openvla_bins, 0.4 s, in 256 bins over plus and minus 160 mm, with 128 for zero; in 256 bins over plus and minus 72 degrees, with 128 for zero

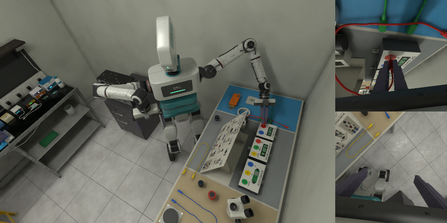R -87 93 1084, 18 64 74, -97 23 3, 128. L 683 77 1325, 2 100 7, 97 0 -24, 11. Base. Camera 1229, -18 -64 -74

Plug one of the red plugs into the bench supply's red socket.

128 128 128 128 128 128 255 130 132 135 129 128 127 0 128 128 128
